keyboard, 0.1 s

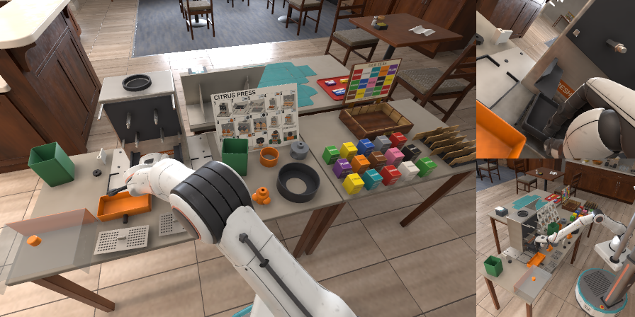R -338 773 586, 3 98 22, -28 -20 94, 0, tips 21 56 176, 33 73 178, 9 75 178, -14 60 80, -31 59 72. Base. Camera 827, 0 74 67, 100 0 0

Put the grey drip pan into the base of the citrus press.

-
